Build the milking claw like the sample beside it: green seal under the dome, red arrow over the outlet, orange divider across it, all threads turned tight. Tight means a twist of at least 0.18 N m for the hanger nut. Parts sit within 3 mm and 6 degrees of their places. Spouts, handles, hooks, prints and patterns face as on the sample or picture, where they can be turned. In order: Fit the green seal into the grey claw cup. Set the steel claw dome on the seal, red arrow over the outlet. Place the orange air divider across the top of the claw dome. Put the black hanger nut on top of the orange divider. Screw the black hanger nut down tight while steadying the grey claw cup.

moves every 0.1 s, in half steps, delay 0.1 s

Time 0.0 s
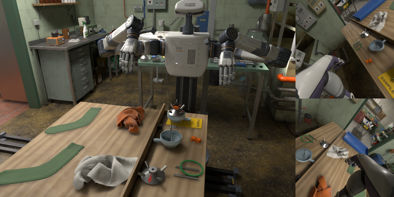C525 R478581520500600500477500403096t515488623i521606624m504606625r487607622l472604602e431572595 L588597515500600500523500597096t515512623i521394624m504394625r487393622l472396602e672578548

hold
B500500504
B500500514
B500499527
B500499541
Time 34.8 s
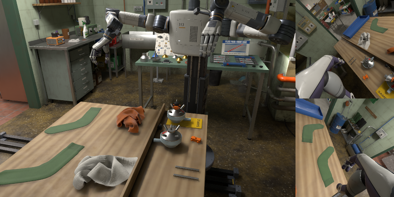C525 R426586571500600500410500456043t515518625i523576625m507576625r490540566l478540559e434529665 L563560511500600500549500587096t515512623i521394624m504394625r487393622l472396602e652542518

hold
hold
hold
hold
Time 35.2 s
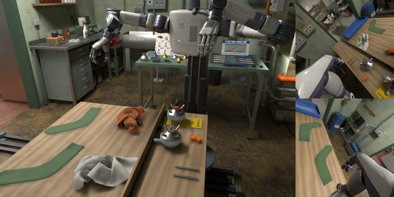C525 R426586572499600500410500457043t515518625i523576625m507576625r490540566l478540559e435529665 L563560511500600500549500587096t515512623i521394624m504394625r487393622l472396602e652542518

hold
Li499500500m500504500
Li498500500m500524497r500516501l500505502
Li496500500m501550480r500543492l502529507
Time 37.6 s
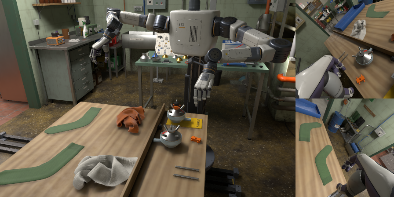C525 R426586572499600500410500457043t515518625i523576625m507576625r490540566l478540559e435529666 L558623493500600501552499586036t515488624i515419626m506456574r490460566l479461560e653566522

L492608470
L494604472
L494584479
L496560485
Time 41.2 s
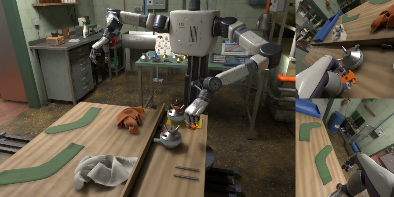C525 R426586572499600500410500457043t515518625i523576625m507576625r490540566l478540559e435529666 L545642484501600500589499545008t515472624i516442626m506456565r490459557l479459552e641566517

L431458482500568500500
L420460481500568500500m500499499r499498499l500499499
L417470483501562502500
L431490490501544502500
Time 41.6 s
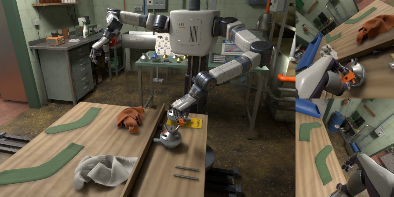C525 R426586572499600500410500457043t515518625i523576625m507576625r490540566l478540559e435529665 L530634480501600500600499501008t515472624i516442626m506455563r490458556l478458551e624565513

L455506494501526502500
hold
L497502500498502501500
L503500500
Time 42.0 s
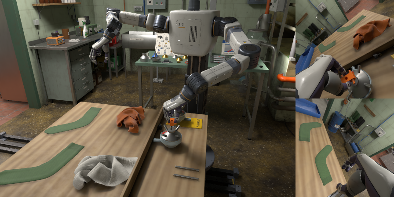C525 R426586572499600500410500457043t515518625i523576625m507576625r490540566l478540559e435529665 L524634479500600500599500489008t515472624i516442626m506455563r490457556l478458551e616568513

hold
hold
L497502500502500499500
L497504500502498499500
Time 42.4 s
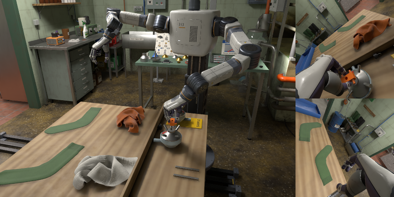C525 R426586572500600500410500457043t515518625i523576625m507576625r490540566l478540559e435529666 L524635479500600500599500489008t515472624i516442626m506455563r490457556l478458551e616568513

L496506501503496498500
L496508501
L496508501502498499500
L497510500
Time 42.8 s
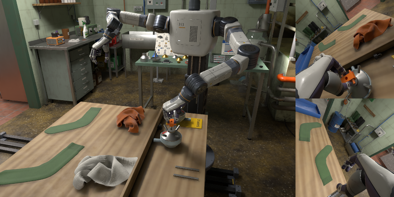C525 R426586572499600500410500457043t515518625i523576625m507576625r490540566l478540559e435529666 L523636479501600502600499491008t515472624i516442626m506455563r490457556l478458551e615568513

L500512500
L502512499
L502510499
L500510500
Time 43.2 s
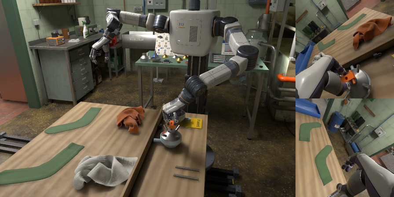C525 R426586572499600500410500457043t515518625i523576625m507576625r490540566l478540559e435529666 L523638479501600502600499492008t515472624i516442626m506455563r490457556l478458551e614570514

L500510500
L500510500
L500510500
L500512500
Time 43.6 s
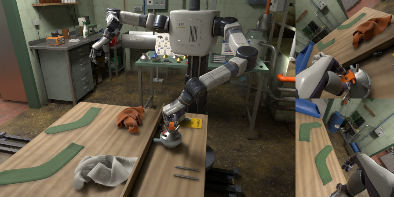C525 R426586572499600500410500457043t515518625i523576625m507576625r490540566l478540559e435529666 L523640479501600502600499491008t515472624i516442626m506455563r490457556l478458551e614571514

L500512500
L500512500
L500510500
L500510500
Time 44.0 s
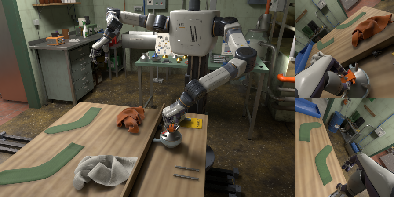C525 R426586572499600500410500457043t515518625i523576625m507576625r490540566l478540559e435529666 L523643479501600502600499492008t515472624i516442626m506455563r490457556l478458551e613572515

Lt503485496
L500504500
hold
hold
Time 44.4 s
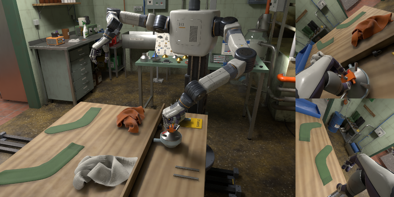C525 R426586573499600500410500457043t515518625i523576625m507576625r490540566l478540559e435529666 L523643479501600502600499491008t516472624i516442626m506455563r490457556l478458551e613573515

Lt501487497i502512496
Lt501495499i501505498
Lt500501500i500499500
Lt500503500i500497500
Lt500504500i499495500
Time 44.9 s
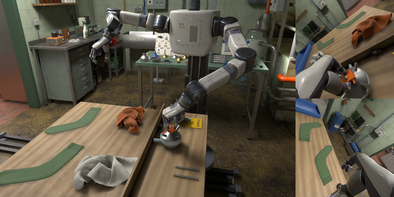C525 R426586572499600500410500457043t515518625i523576625m507576625r490540566l478540559e435529666 L523643479501600502600499491011t516473625i516441626m506455563r490457556l478458551e613573515

Lt500510499i499485499m500502503r500500503l500501503
Lt500506500i499488500m500501504r500501504
Lt500501500i500493500m500501507r500502507l501502506
Lm500500506l500501504
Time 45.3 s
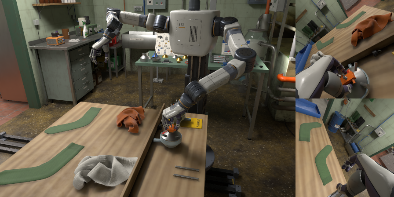C525 R426586572499600500410500457043t515518625i523576625m507576625r490540566l478540559e435529666 L523644479501600502600499491024t516481624i515428626m506456566r490458559l478459553e613573515

Lt499497500m500500506r500500503l500500503
L500498500t499498500m500501503r500500502l500500502
L500480500m500500502r500500502
L501460502500498500500m500500502e513474490
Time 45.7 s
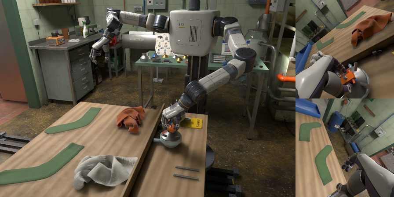C525 R426586572499600500410500457043t515518625i523576625m507576625r490540566l478540559e435529666 L523643479501600502600499491020t515478624i515428626m506457573r490459564l478460558e613572515

L495462519500482500500r500500502l501500501e527466489
L490484543500462500500e531466488
L487500558500452500500e532474493
L487508555500448500500l500501501e523498500
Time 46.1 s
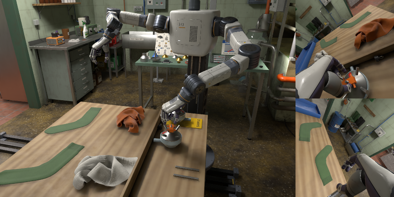C525 R426586572500600500410500457043t515518625i523576625m507576625r490540566l478540559e435529666 L522638485501600502600498509020t515478624i515428626m506457574r490459566l479460559e619566513

L486514551500446500500e516530511
L487518548498440501500e507560520
L487520548498432501500e497572525
L487522548498428501500
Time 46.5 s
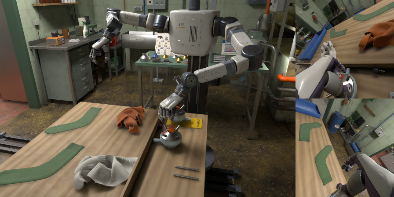C525 R426586572500600500410500457043t515518625i523576625m507576625r490540566l478540559e435529666 L520641495501600502589499546020t515478624i515428626m506457574r490459566l478461560e621575516

L485522549497426500500
L483526551497428500500
L483530556497430500500
L486534551499442498500
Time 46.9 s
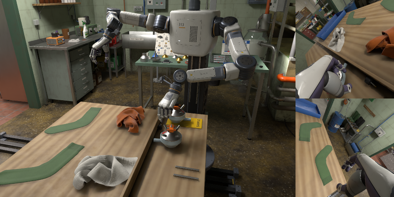C525 R426586572499600500410500457043t515518625i523576625m507576625r490540566l478540559e435529666 L517646506500600501555500584020t515478624i515428626m506457574r490459566l478461560e612588522

L489532539499460498500
L494524522499478498500
Le486504505
hold
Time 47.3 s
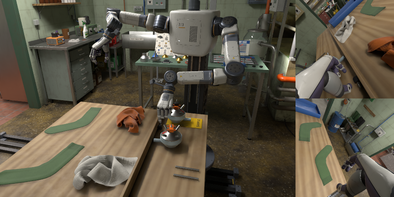C525 R426586572499600500410500457043t515518625i523576625m507576625r490540566l478540559e435529665 L515651513500600500532500595020t515478624i515428626m506457574r490459566l478461560e606593526

hold
hold
L500516500t500499500i500503500
L500532500t500494499i500507499m500500499r500500499l501500499
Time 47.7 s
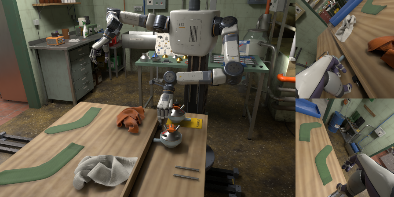C525 R426586572499600500410500457043t515518625i523576625m507576625r490540566l478540559e435529666 L515651513500600500532500595020t515478624i515428626m506457574r490459566l478461560e605593526

L500540503t500497500i500503500m499500500r500501500l501500500
L500536500t500495499i500505499m500500499r500500499l500500499
L500534500t500500501i500499500m500500501r500500501l500500501
L500530500t500501500r500500501
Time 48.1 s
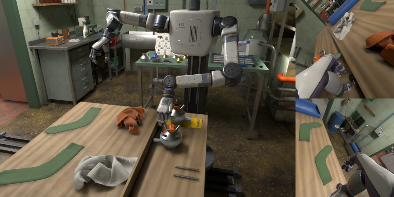C525 R426586572499600500410500457043t515518625i523576625m507576625r490540566l478540559e435529666 L515659513500600500532500595013t515473624i515434625m506457574r490460566l479461559e605596528

L497524502r500500501
L497518502
Lr500500499l500500499
hold
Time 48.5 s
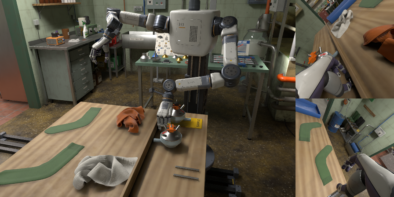C525 R426586572499600500410500457043t515518625i523576625m507576625r490540566l478540559e435529666 L514664513500600500533500595015t515474624i515432625m506457575r490460567l479461560e604598530

L499500498
hold
hold
Lt500496500i499504500
hold
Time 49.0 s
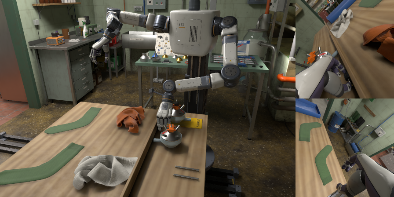C525 R426586572499600500410500457043t515518625i523576625m507576625r490540566l478540559e435529666 L514664513500600500532500595015t515474624i515432625m506457575r490460566l478461559e604598530

Lt500496500i500505500
Lt500497500i501505500
Lt500497500i501505500
Lt500497500i500505500
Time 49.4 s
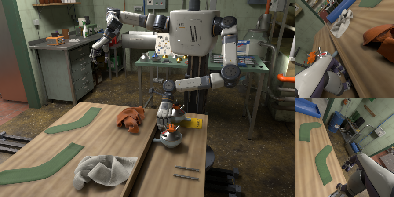C525 R426586572499600500410500457043t515518625i523576625m507576625r490540566l478540559e435529666 L514664513500600500532500595007t515470624i516438626m506457575r490460566l478461559e604598530

Lt500497500i500505500
Lt500498500i500503499m500500499
Lt501493498i501507497m500500498r500500498l501499499
Lt501488496i502511495m500500497r500500497l501500497
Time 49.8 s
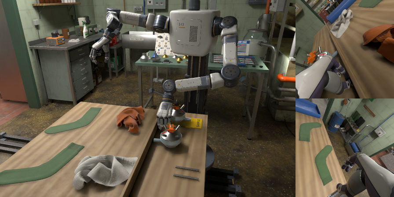C525 R426586572499600500410500457043t515518625i523576625m507576625r490540566l478540559e435529666 L514664513500600500532500595005t515469625i516441626m506457574r490460566l478461559e604598530

Lt501487496i502511496m500500497r500500497l501499497
Li502511496m500500497r500500497
Lm500500497r500500497l501500498
Lm500500497r500500497l500500498
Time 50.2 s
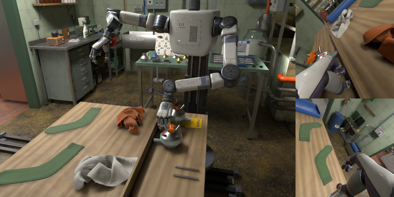C525 R426586572499600500410500457043t515518625i523576625m507576625r490540566l478540559e435529666 L514664513500600500532500595004t515468624i516442625m506456571r490460562l479460556e604598530

Lm500500497r500500497l500500498
L503500500
L510494497500504500500t502488496m500500497r500499497l500499498e511490489
L521490494502510499500
